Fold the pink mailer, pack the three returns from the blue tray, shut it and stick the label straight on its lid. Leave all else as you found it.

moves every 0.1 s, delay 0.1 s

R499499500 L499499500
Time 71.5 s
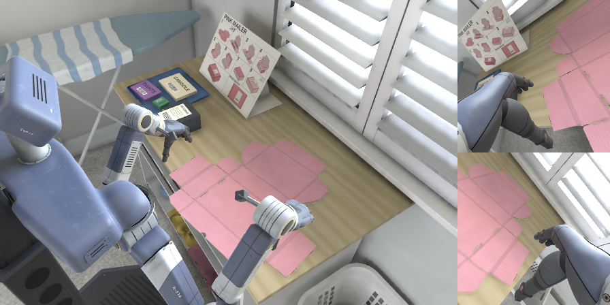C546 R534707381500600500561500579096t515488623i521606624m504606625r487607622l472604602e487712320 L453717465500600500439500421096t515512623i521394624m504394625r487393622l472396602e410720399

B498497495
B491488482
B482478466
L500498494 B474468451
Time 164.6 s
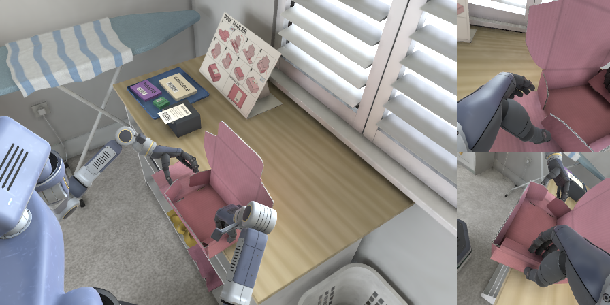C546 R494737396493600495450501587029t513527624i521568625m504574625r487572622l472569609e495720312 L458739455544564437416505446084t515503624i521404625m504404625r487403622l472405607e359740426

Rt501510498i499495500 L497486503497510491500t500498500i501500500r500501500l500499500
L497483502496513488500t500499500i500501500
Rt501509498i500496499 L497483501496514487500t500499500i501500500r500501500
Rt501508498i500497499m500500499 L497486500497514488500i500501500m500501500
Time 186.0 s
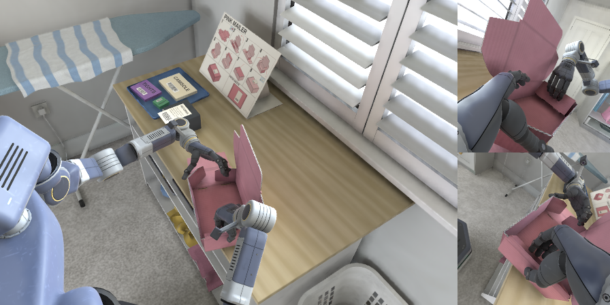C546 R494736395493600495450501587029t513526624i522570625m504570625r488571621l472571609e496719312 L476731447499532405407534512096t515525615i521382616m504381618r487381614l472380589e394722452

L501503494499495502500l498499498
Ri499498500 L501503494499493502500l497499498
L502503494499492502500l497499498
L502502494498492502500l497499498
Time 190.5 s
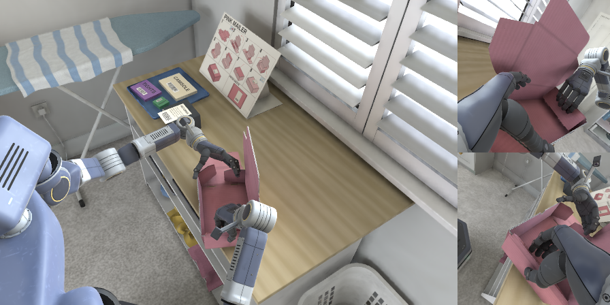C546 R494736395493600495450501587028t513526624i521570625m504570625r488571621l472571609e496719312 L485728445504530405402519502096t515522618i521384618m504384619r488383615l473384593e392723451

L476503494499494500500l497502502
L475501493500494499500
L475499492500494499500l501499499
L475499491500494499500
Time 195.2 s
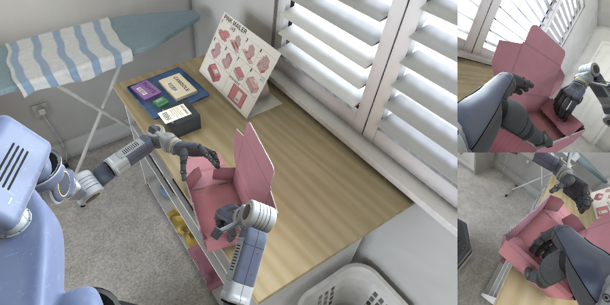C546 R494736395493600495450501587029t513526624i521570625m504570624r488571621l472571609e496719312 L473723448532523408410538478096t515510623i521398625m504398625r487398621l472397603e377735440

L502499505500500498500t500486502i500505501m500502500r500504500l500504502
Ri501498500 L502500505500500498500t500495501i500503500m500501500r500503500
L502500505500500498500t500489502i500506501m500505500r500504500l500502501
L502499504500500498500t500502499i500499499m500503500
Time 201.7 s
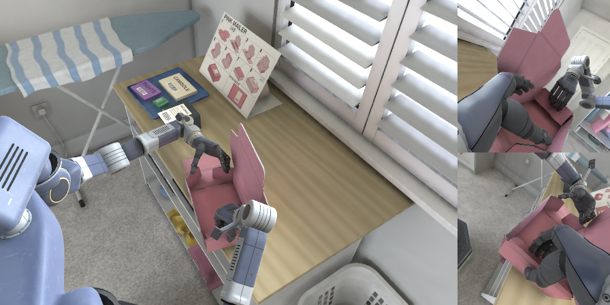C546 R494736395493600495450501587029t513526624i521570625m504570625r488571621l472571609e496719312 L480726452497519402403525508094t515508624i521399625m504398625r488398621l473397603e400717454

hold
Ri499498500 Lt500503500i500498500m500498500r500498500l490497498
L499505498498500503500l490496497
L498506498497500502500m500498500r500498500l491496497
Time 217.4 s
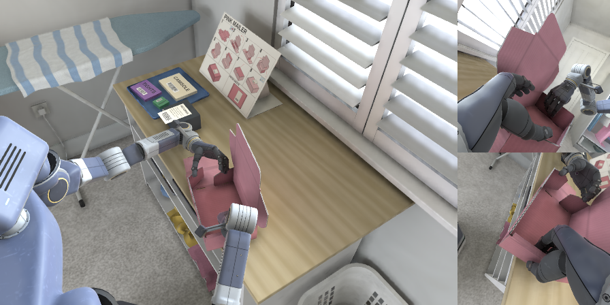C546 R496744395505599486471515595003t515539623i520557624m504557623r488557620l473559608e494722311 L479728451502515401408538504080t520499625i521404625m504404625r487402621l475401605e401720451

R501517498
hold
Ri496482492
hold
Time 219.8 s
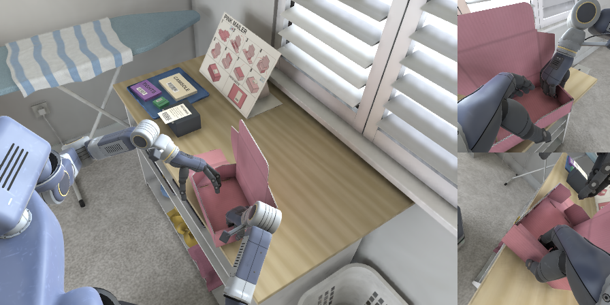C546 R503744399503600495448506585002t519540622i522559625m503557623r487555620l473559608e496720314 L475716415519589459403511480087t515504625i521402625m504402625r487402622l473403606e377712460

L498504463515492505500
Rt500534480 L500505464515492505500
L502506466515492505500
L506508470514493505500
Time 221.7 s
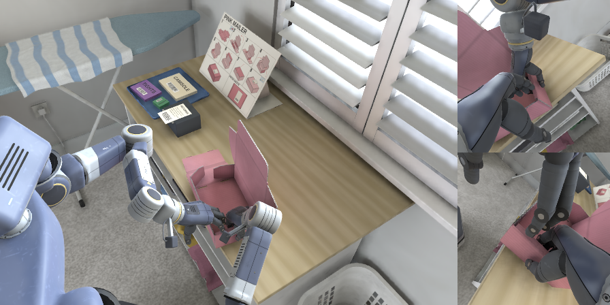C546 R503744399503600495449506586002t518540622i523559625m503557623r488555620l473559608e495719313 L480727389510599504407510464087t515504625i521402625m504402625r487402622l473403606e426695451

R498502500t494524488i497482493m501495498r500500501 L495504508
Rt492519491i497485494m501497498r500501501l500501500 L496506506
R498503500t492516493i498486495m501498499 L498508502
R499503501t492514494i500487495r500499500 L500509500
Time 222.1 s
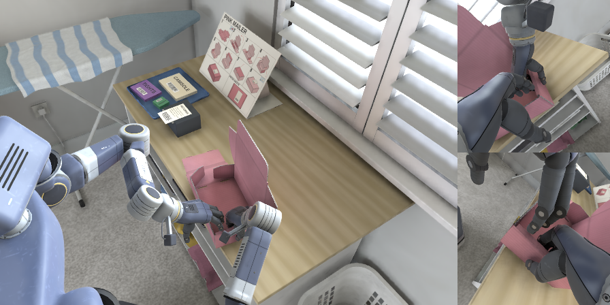C546 R503744399503600495449506586003t516540622i520559625m504557623r488556621l473559608e495720313 L478729392510599504407510464087t515504625i521402625m504402625r487402622l473403606e423696453

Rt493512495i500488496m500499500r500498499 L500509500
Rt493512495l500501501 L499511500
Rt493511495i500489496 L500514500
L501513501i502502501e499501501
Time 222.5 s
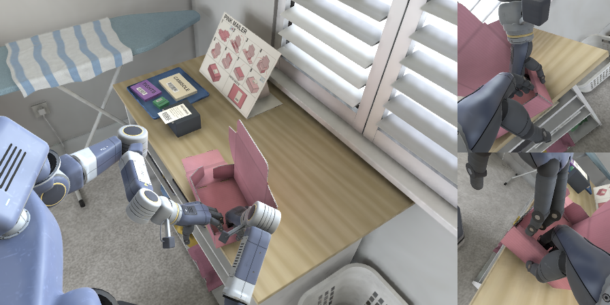C546 R502744399503600495449506586005t515538623i520558625m504557623r488554621l473560609e495719314 L478731391513599504408514464088t515504625i520401625m504402625r487402622l473403606e422698453

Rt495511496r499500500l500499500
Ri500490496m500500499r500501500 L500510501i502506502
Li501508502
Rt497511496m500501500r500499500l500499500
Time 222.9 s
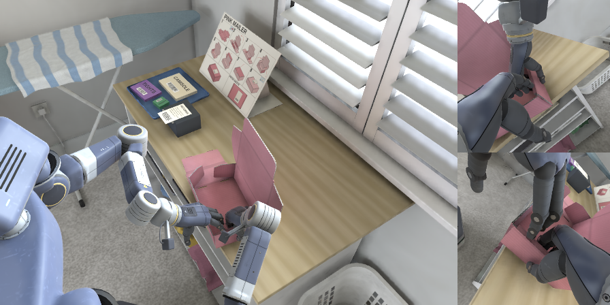C546 R503744399503600495449506585005t514537623i521558625m504557623r488555621l473560609e495720314 L478732392514599505408515464089t515504625i521397624m504402625r487402622l473403606e422697453

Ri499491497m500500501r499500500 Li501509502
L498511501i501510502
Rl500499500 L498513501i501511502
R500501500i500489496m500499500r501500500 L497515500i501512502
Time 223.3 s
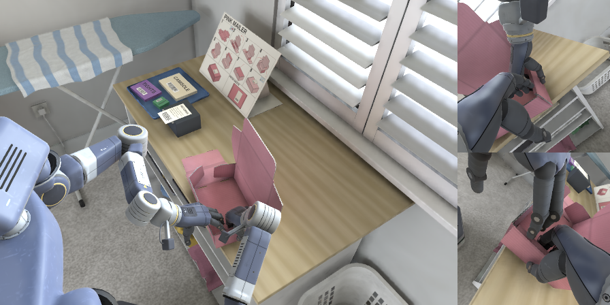C546 R503744399503600495448506585006t513538623i520559625m504558624r487555621l473559609e495720314 L479732392515599505408515464089t515504625i521397624m504402625r487402622l473402606e421698454

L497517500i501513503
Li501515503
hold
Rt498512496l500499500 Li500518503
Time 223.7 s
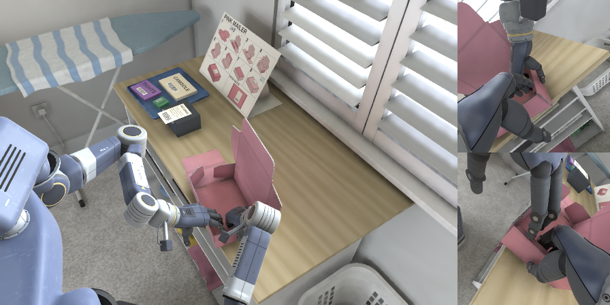C546 R503744399503600495449506586005t513538623i521558625m504558624r488555621l473558609e495720314 L478732392517598505408517464090t515504625i521396624m504402625r487402622l473402606e421698454

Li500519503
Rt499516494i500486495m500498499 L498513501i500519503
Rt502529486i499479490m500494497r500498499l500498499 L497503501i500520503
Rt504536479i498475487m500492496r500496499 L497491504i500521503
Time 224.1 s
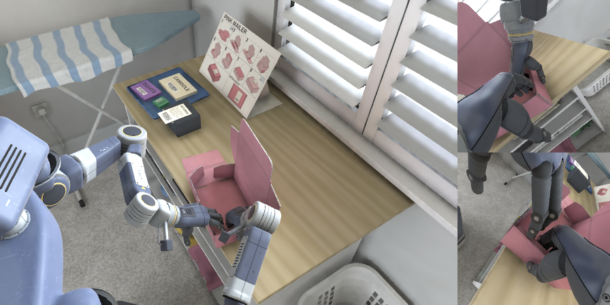C546 R503745399503600495449506586004t514538623i522558625m504557624r488555621l473557609e495720314 L478732392515599505408516464089t515504625i522398624m504402625r487402622l473402606e421698454

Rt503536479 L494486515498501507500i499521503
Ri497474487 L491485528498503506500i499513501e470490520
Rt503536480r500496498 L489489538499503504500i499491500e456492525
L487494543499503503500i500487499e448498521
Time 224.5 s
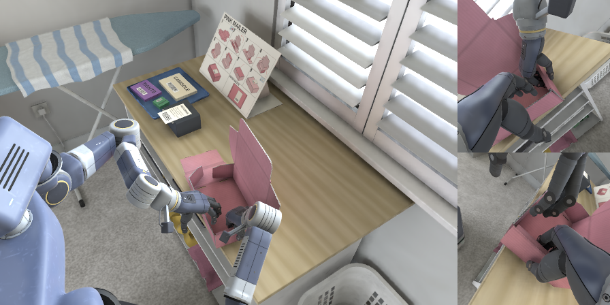C546 R503745399503600495448506585003t514539623i520558625m504557623r488554621l473555608e495720314 L475726403508600503406508467080t515504625i521416627m504402625r487402622l473402606e409695461

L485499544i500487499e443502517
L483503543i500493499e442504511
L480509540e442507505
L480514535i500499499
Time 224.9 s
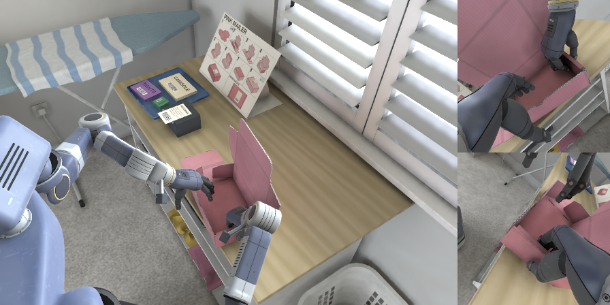C546 R503745399503600495448506585003t514539623i520558625m503557623r487554621l473555608e495720314 L468728423506600502405507468086t515504625i521403626m504402625r487402622l473402606e384696467

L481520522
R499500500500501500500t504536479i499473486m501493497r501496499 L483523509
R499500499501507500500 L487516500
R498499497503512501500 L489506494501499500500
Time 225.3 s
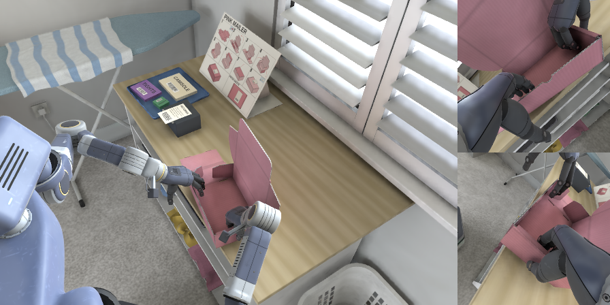C546 R503744399503600495452506588003t514539623i522558625m504557624r487555621l473555608e495721313 L461736429507600502405507468086t515504625i521403625m504402625r487402622l473402606e368702464

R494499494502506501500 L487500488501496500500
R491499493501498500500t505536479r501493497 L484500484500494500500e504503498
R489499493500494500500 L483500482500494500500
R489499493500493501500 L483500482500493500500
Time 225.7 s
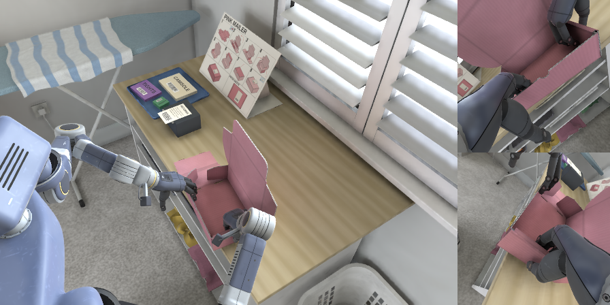C546 R499744397502600497453503588003t514539623i522557624m504557624r487556622l472556609e493723310 L454737423507600503408507461087t515504625i521402625m504402625r487402622l473402606e369704463

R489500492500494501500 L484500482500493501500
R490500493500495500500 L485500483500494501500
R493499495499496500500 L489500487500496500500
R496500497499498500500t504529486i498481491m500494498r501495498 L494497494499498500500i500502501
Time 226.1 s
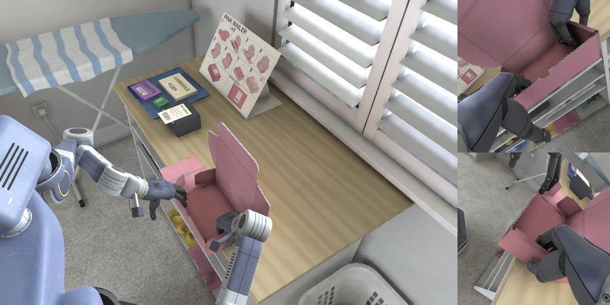C546 R495744394502600497446504584003t514539623i522557625m504557624r487556622l472556609e492724309 L448737416506600503412507453087t515504625i521402625m504402625r487402622l473402606e374708462

R499503500t501510496i499493497m500498499r500498499 L500482504496499498500e494494502
R501505501500501500500t500499500i499501500m500501500r500501500l500501500 L505468513492500496500
R501505501499502500500t499499500i498502500m500502500r500502500l500503500 L505473524488500494500
R501505502i499501500m500501500r500501500l500502500 L504484534486500493500i500499500
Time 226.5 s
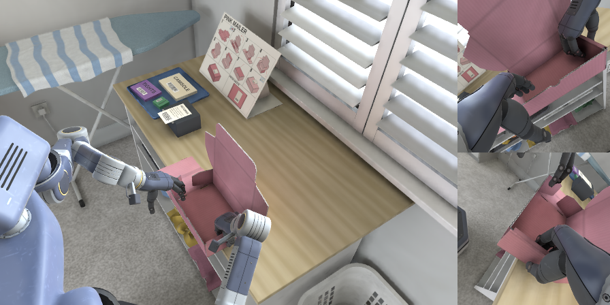C546 R495745394502600497446504584007t514536623i523559625m504559624r488558622l473557608e492725309 L450727421511599491413506452086t515504625i521403626m504402625r487402622l473402606e365707461

R499502504499501499500t499499500i500502500m500502500r500502500l500502500 L501490542486500492500
R498500504499502499500t499495499i500505500m500505500r500506500l499505500 L498492546486500491500
R498500505t500484500i500514501m500514501r500513500l499513501 L497496545486500492500
R498500505499501500500t501492501i499505501m500505501r500506500l500508501 L498501542485500492500t500502500i500499500m500499500r500499500
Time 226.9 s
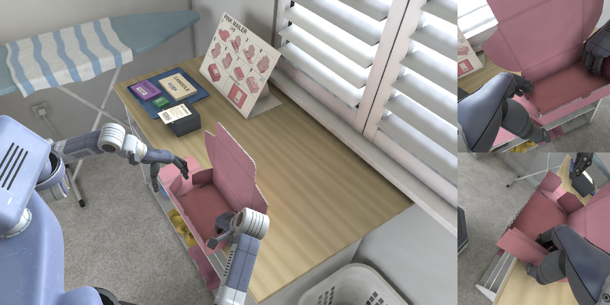C546 R495746396503600495448506585021t514529623i522565625m504565624r488565622l472564609e492724311 L450723440523593470413505450087t515504625i521402626m504402625r487402622l473402606e346713450

R498500506499501499500t501490501i499509500m500509501r500510500l500512500 L504509539485499492500
R497500506500502499500t501492501i499508500m500508501r500510500l500511500 L509518538486499492500t500502500i500498500m500498500r500498500l499497499
R498503503500501500500m500508500e501499501 L511526536487500492500m500499500
R499507500e500500498 L510529531488500493500
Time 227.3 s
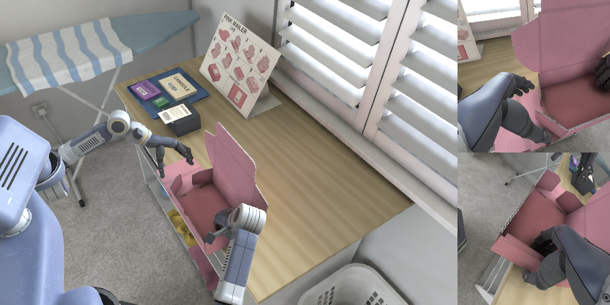C546 R494747399504600494450507586042t515518625i521575625m504575625r487577622l472578609e493723313 L454730457534580450414504449091t515506625i521400626m504400625r487400622l472400605e347721444

R500509498 L506519518493500496500
R500512498i500503500m500502500 L502506505498499499500
Ri500504501 L500500500500499500500
Ri500506501
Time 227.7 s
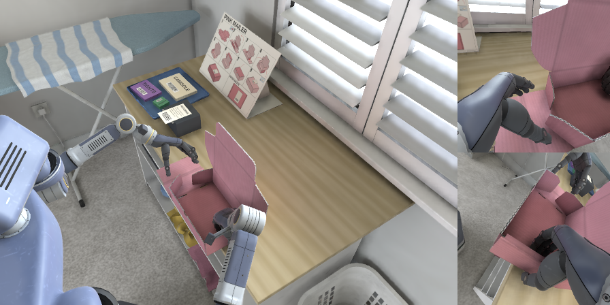C546 R494747399503600496450505586043t515516625i521574624m504575624r487578622l472579609e492724312 L456735462537575445415504448091t515506625i521400626m504400625r487400622l472400604e349724443

Rm500503502
Ri499507502m500504502
Ri499508502
hold
R500512498i499509502m501505502 L501499500
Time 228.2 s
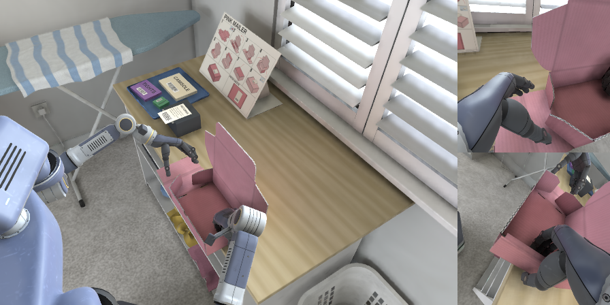C546 R494747399502600496450504586044t515516625i521574625m504576625r487578622l472579609e492724312 L456735462537575445415504448091t515506625i521400626m504400625r487400622l472400604e349724443

L502499500
Ri499510502
Ri500511501m500505501
hold
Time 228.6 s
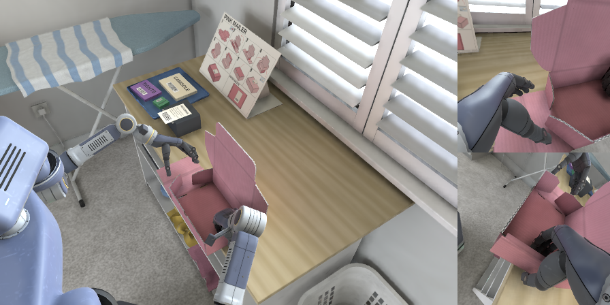C546 R494747399502600497450504586044t515516625i521574625m504577625r487578622l472579609e492724312 L456734462537575445415504448091t515506625i521400626m504400625r487400622l472400604e350724443

Ri500512501
L502507497497500498500t500501500m500499500r500499500
Ri500513501 L507519491491501495500
R500512499 L511522486489501494500t500498500m500501500r500501500l500501501e507518485
Ri500514501 L513515482493501496500t500488502i500505501m500504500e505513489
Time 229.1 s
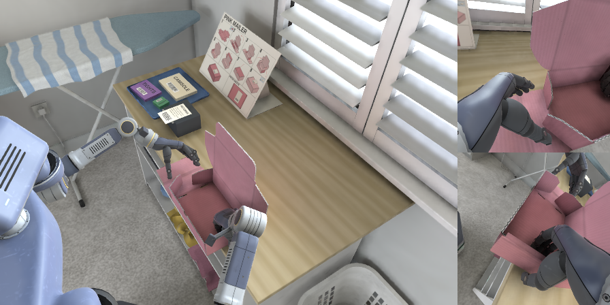C546 R494747399502600497450504586045t515516625i521575625m504577625r487578622l472579609e492724312 L458739459540568438414503449093t515507625i521400626m504400625r487399622l472400604e352729439

L513507479t500498500i500501500m500501500r500502500l500502501e504509492
Ri499514501 L515502476t500492501i500505500m500503500r500505500l500503502e504506494
Ri499515501 L517500473t501493501i500504500m500503500r500501500l500499500e505505496
L517500471500500500500t501491501i500505501e505505497
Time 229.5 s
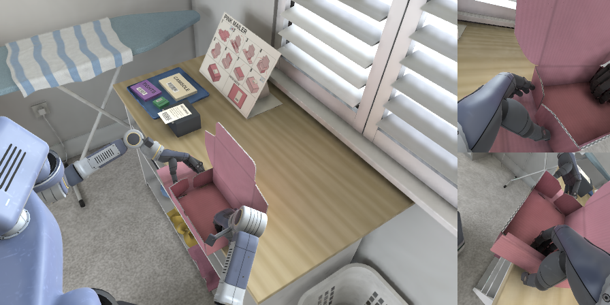C546 R494747399502600496449504586045t515516625i521575625m504577625r487578622l472579609e492724312 L465742449541565436414503449081t514499626i521404626m504403625r487403622l472403606e354732436

L518500470t501491500i500504500m500503500e506506497
Ri500516500m499504501 L518500470i500503500e508506497
L509500485t501499500i500501500m500501500e504503499
Ri500516500 L494499511t501508500i500496500m500497500e497498501
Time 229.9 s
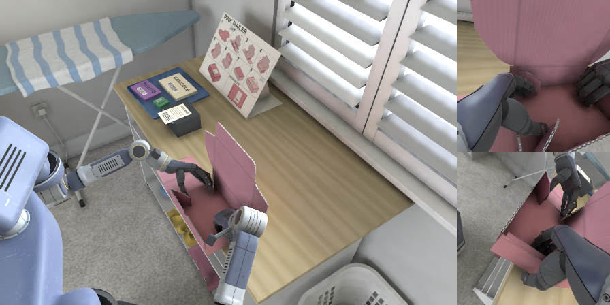C546 R494747399502600496449504586046t515516625i521576625m504578625r487578622l472579609e492724312 L472742436541564435414503449065t514488626i521410627m504407625r487402622l472403606e356734435

Ri500516501m499503502 L483499530t500515499i500492499m500494500r500498500l500498499e492494503
Rm499502502 L480499534t500516498i500492499m500494500l500497499e491493504
Ri500516501 L478497534i500496499m500498500r500501500l500499500e491492505
L476495536t500505499i500498499r500501500e491491506
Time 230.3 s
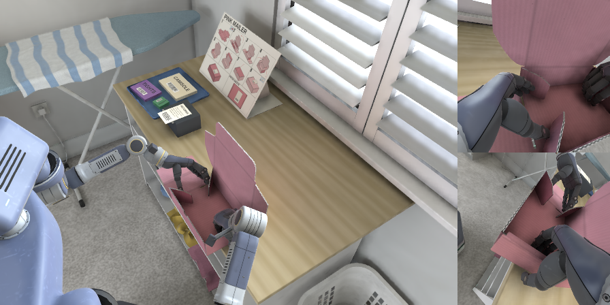C546 R494747399502600497449504586046t515516625i521576625m504578625r487578622l472579609e492724312 L465741448541564436414503449087t515503625i521402626m504401625r487400622l473401605e353731437

Ri500517500 L480496529t500493501i500503500m500503500e493493505
Ri500518500m499502502 L490498513t501484502i500507501m500505500
Lt500498500i500502500m500501500
L501500500t500506499i500497500m500498500
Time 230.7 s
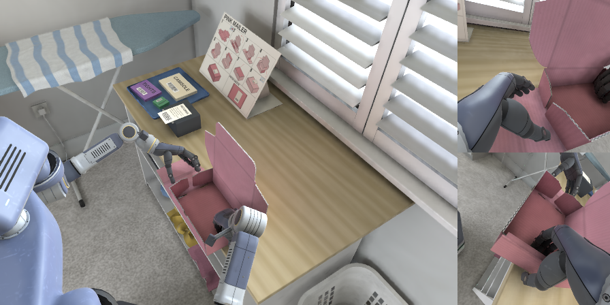C546 R494747399502600497449504586047t515516625i521578625m504577625r487578622l472579609e492724312 L458740458541564435414504449075t515495626i521406626m504405625r487401622l473403606e351729438

Rm499502501
Ri501513500
Ri501511500 L489501504498499499500t500494500i500508500m500509500r500508500l500508503
Ri501508500 L468502512496497496500t500490500i500510500m500512500r500512500l500510503
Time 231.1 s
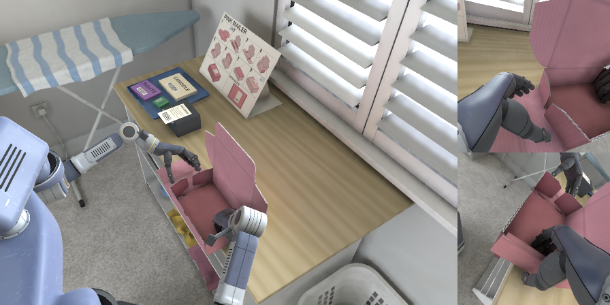C546 R494747399502600497449504586049t515516625i521583625m504577626r487578622l472579609e492724312 L458740458541564435414503449086t515503625i521402626m504403625r487402622l473404606e350730437

Ri501506500 L453503518495495494500t500491499i500509499r500511500l499505502
Ri500504501 L450503519495494493500t500498499i500502499r500505500l499501500e483508471
Ri501502501m499503501 L451504519494493492500t500497500i500503500m500502500r500502500e492511471
Ri501501501m500504501 L452505518492493491500t500496500m500502500e507518470
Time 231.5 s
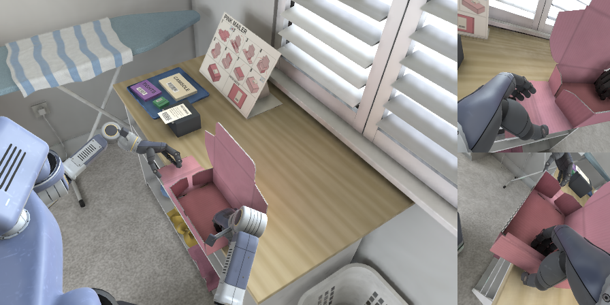C546 R494747399502600497449503586049t515516625i521585626m504577626r487578622l472579609e492724312 L438741466552555435419507441066t515494624i521413625m504414625r487414622l473414610e344735424

Ri501499501 L460510514491493491500t500488500i500506500m500504499e519521473
Ri500498501 L474518509492493491500t500497500i500502500m500501500e524520478
Ri500497501 L487530505495495494500t500503500i500499500m500499500l499496499e526517483
Ri500496500 L496544502498498498500t500505500l499497499e526513490
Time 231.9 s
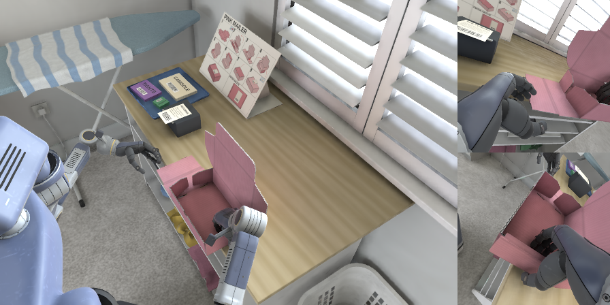C546 R494747400502600498450503586050t515516625i521583626m504578626r487578622l472579609e492724312 L424746472567539436428511431055t515487625i521417625m504417625r487414622l473416611e354743413

Ri500495500m500502500 L507541490l499496499e530513486
Ri500494500 L519522471e538516471
Ri500493500 L522497466500500500500e539513466
Ri500493500m500501501 L516475474e529507477
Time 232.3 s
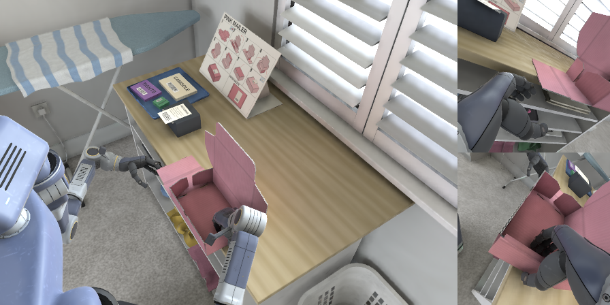C546 R494747400502600497450503586049t515516625i521582626m504578625r487578622l472579609e492724312 L428759465568537436429510431060t515491624i521415626m504416625r487414622l473413610e369749402

Ri500492500 L509469486503503499500i500501500r500501500l500502500e514502494
Ri500491499 L505475495507508497500l500502500e501499510
Ri500490499 L503482500510511495500t500497500m500501500r500502500l500501499e493497519
Rt500502500i500496500m501500500 L503486501512513494500t500491500i500503500m500502500l499498498e491496522
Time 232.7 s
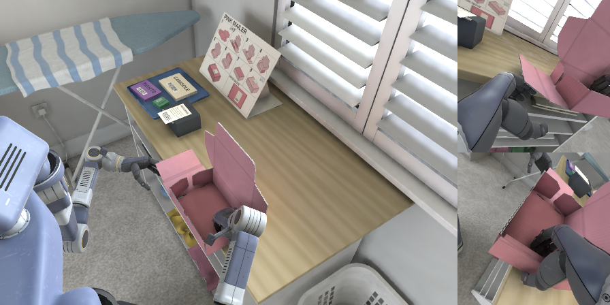C546 R493747400502600498450503586048t515516625i521581625m504578625r487578622l472579609e492724312 L432748459564540434424518437060t515491624i520416626m504416625r487415622l473418611e372749404

Rt500508499m500498500r500496500l500497500 L505488501513513494500t501484499i500507500m500504500r500502500
Rt501513498i499494500m500497500 L507489501513513494500t501478496i500511499m500507499l499499498
Rt501513498i499493500 L509490502512513493500t500505500i501500500m500501500r500502500l500500499
Rt501511498m500496499l500498500 L511491502512512493500i501496500l500501500
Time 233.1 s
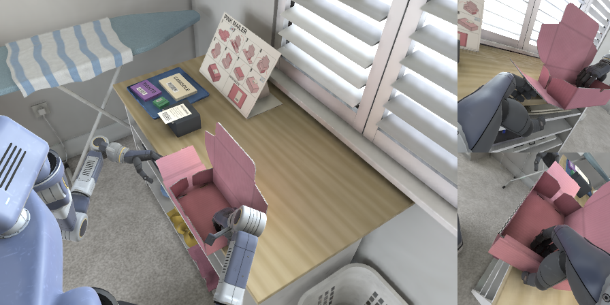C546 R494747400502600497450503586046t515519624i521582625m504577625r487575622l472577609e492724312 L433743460555547431416535458034t516472623i520425625m504421625r487417622l473416609e369747415

Rt501508499i500493500m500498500r500499500 L512491502513512494500t499513501m500499500r500502500l500502500
Rt501505499i500494500 L513491502513513494500i501495500
Rt501503499i500495500m500501500 L514491501512513494500t499500500i501498500m500502500r500502500l500502500
Rt500502500 L513491500512512494500t500499500
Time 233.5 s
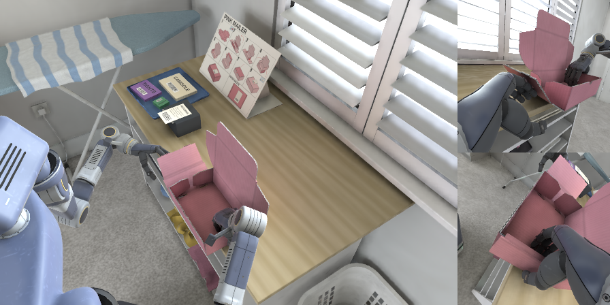C546 R494747400502600497450503586044t515519624i521583625m504574625r487573622l472575609e492724312 L439740461546555430415550483051t515486624i521420625m504420625r487419622l473418609e369742426

Rt500501500i500496500m500502500 L513491499512512494500t500497500i500501500m500500501r500503500l500502500
Ri500496501 L513491498513512494500t501489499i500505500m500502500r500502500
Rt500501500 L514490497513512494500t501481497i500509499m500504499r500503500l500502500
L514491496512512494500t502475494i500513498m500508498
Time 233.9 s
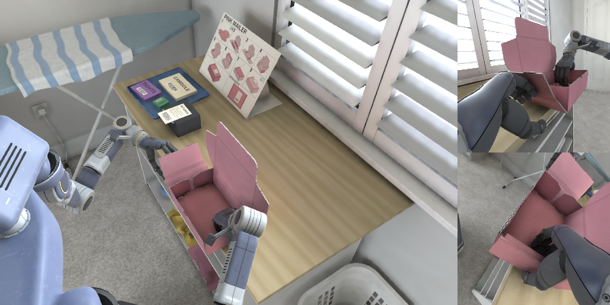C546 R494747400502600497450503586046t515518624i521583625m504575625r488573622l472575609e492724312 L444736461539564434420559510040t515479624i521425625m504422625r487422622l473420609e372738435

Rt500502500 L514491496512513494500t500506501i500498500m500502500r500502500l500502500
Rt500503500 L514492495512513494500i500493501
Rt501504499i500495500m500499500 L515492493513512494500t499514504i500494502m500498502r500503500l500503500e508488517
L517491492513512494500t499504501i500498501r500502500
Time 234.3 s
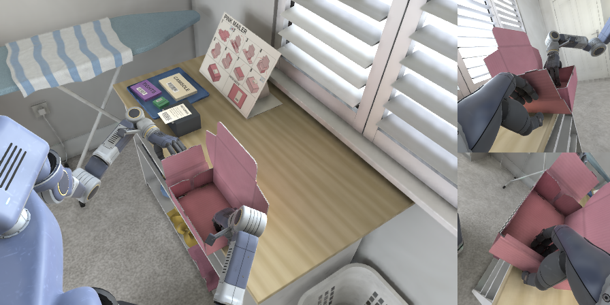C546 R494747400502600497450503586046t515518624i521583625m504576625r488573622l472575609e492724312 L450733460533572439430562536036t516478624i521427625m504426625r487424622l473422609e376732443

Rt500503500i500496501 L518491490512512494500t500498500i500501500r500503500l500503500
Rt500504500i500495501 L518492488512512494500t500498500i500502500m500501500
Rt501506500 L519493485512512494500t500497500i500502500r500503500l500503500
Rt501505499 L520495480512512495500t500490498i500506499m500503499
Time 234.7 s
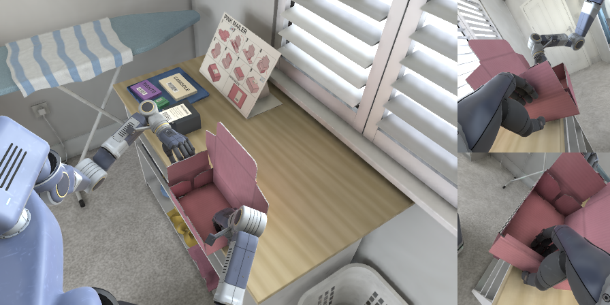C546 R494747400502600497450503586045t515519624i521583625m504575625r488573622l472575609e492724312 L457729456530580448445559559035t515478624i521428626m504429625r487428622l473425609e383728448

Rt500503499 L517498480510510496500t501482496i500510498m500505499r500503500l500503500
Rt500502500 L512504483t502476492i500512497m500506498
Rt500502500i500496500m500501500 L508511486t500507502i500495502m500496502
L505517491t499515504i500489503
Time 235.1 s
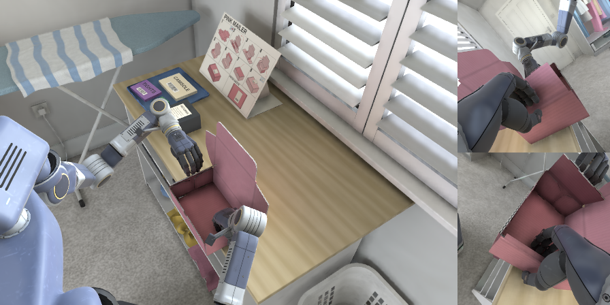C546 R494747400502600497450503586046t515518624i521583625m504575625r488573622l472575609e492724312 L463729449529584454456554571003t517457619i521441622m504437623r487432622l473428609e386728448

Rt500502500 L504519493502500502500i500486504m499493503
L504517494506500504500i500489503m500498501
Ri500496501 L503514495510499507500i500498500
L502512496513499509500i500503499m500502500e497495505
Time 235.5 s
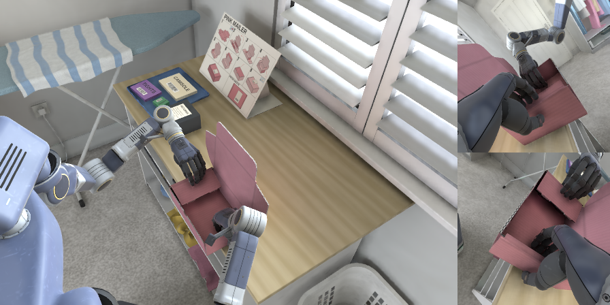C546 R494747400502600497450503586046t515518624i521583624m504576624r488573622l472575609e492724312 L465735446526587459455548575033t515475624i521427627m504428626r487431622l473429609e386729447

L502511496515499511500i500504499m500504499
L502511496516499511500i500504499
L502510496516499511500t500499500i500502500m500502500l500503500
L502509497516499511500t500494499i500502500m500501500r500501500l500504500
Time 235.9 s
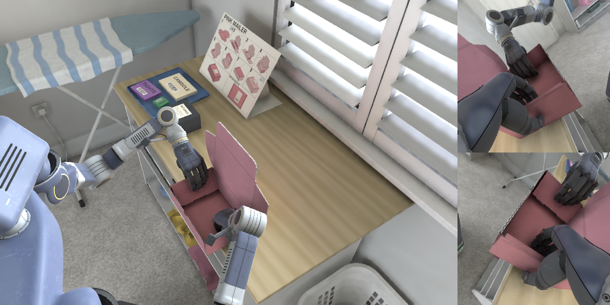C546 R494747400502600497450503586046t515519624i521583625m504576625r488573622l472575609e492724312 L466739445513597481449523583031t515476624i521430625m504430625r487431622l473429609e387726450

R501507498t500501500 L502509498516499511500t501489497i500504499m500502499r500502500
R501500499 L502509497516499511500t501488497i500505499m500503499
R502496500t501507499i500493500m500498500 L501508497514500509500t501486497i500506499m500504499r500502499
R501496500499501499500t501517497i500489500m500496500 L500507497510500506500t501483495i500507498m500504499r500503499
